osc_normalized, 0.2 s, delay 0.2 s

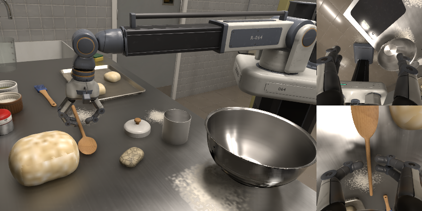R 413 -786 26, 6 -8 -100, 59 -80 10, 23, tips 0 -21 130, 12 19 131, -12 20 131. L 577 -107 331, 0 0 -100, 0 -100 0, 126, tips 0 75 145, 12 -74 147, -12 -74 147. Camera 980 -473 417, -88 -13 -45, -18 98 8

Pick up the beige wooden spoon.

[0.000, 0.003, 0.003, 0.000, 0.000, 0.000, 0.63, 0.000, 0.000, 0.000, 0.000, 0.000, 0.000, 0.000, 0.000, 0.000, 0.000, 0.000, 0.000, 0.000, 0.000, 0.000, -1.00, 0.000, 0.000, 0.000, 0.000, 0.000, 0.000, 0.000, 0.000, 0.000]
